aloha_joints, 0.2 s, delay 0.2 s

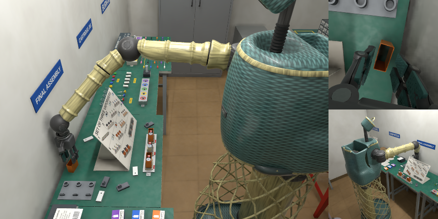R joints 94 18 43 63 -60 -53 -40, 921 -175 85, 0 1 -100, 95 -31 0, 43. Torso joints 812. Base. Camera 535 809 1104, -9 -79 -60, -99 11 0
[1.647, 0.320, 0.748, 1.094, -1.051, -0.924, -0.690, 0.38, 0.812, 0.000, 0.000, 0.000]

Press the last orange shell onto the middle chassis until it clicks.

[1.610, 0.306, 0.740, 1.061, -1.046, -0.903, -0.703, 0.38, 0.812, 0.000, 0.000, 0.000]
